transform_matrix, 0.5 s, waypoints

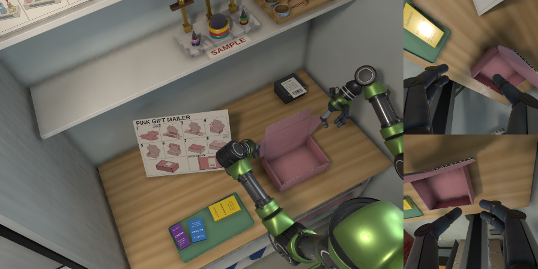R 569 -176 235, -9 18 -98, -19 -97 -16, 32, tips 0 -25 145, 12 24 147, -12 24 146. L 573 192 217, -3 -17 -98, 54 -83 12, 81, tips 0 50 145, 12 -48 146, -12 -48 146. Base. Camera 14 487 1411, 55 -13 -83, -42 -90 -14
right matrix: 0.978 -0.186 -0.093 0.569 -0.167 -0.969 0.180 -0.176 -0.123 -0.161 -0.979 0.235; gripper: 0.032; thumb: 0.000 -0.025 0.145; index: 0.012 0.024 0.147; middle: -0.012 0.024 0.146
left matrix: 0.839 0.543 -0.035 0.573 0.531 -0.830 -0.169 0.192 -0.121 0.123 -0.985 0.217; gripper: 0.081; thumb: 0.000 0.050 0.145; index: 0.012 -0.048 0.146; middle: -0.012 -0.048 0.146
base: 0.000 0.000 0.000

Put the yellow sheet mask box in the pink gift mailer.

right matrix: 0.872 0.384 0.305 0.588 0.371 -0.923 0.100 -0.206 0.320 0.026 -0.947 0.159; index: 0.012 0.024 0.146; middle: -0.012 0.023 0.146
left matrix: 0.160 0.987 -0.012 0.544 0.979 -0.157 0.134 0.323 0.130 -0.033 -0.991 0.080; gripper: 0.082; index: 0.012 -0.049 0.146
